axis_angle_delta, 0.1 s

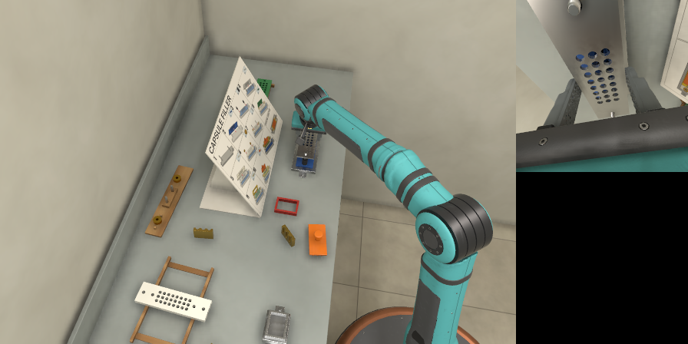R 311 -691 66, -8 -33 -94, 97 -25 0, 56. Base. Camera 550 377 1185, -4 -64 -77, -100 6 1

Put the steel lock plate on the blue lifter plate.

position: 0.0 0.0 -0.4; rotation: -0.92 0.32 0.23 0.1; gripper: 4.3
base: 0.0 0.0 0.0
